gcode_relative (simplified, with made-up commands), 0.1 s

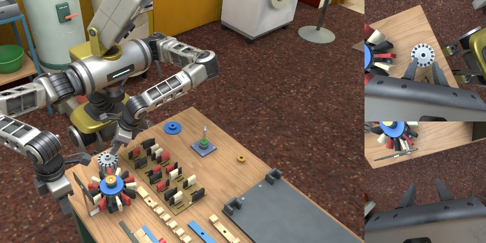R 439 -421 217, 0 0 -100, 100 -6 0, 50. L 254 -148 97, -30 -34 -89, -76 65 1, 37. Base. Camera 1052 -566 1010, -54 51 -67, 67 74 2

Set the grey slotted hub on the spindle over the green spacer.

T2 G91 G1 X-1.9 Y-4.3 Z-5.1
